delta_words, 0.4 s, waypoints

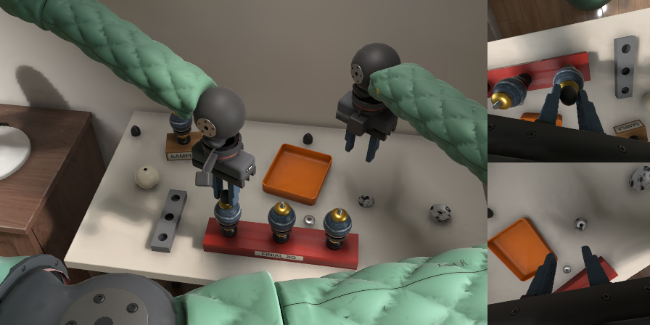R 226 761 775, 0 100 0, 76 0 -65, 39. L -52 763 658, 0 100 0, -84 0 54, 25. Base. Camera 913, -2 71 70, 100 2 0

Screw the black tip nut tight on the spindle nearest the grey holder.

R up 1 tipaway 0 L right 0 cw 19 close 11 B500500500
